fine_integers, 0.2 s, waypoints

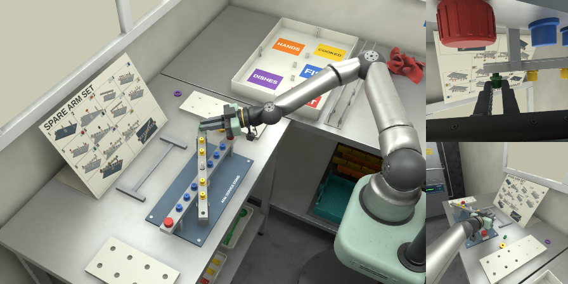R 655 48 129, 84 48 -23, -50 87 -1, 13. Camera 168 891 1089, 32 -60 -73, -88 -48 0
65537,4773,12921,-4729,17535,3653,1308

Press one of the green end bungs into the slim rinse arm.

65275,5506,12345,-4899,17739,3973,9
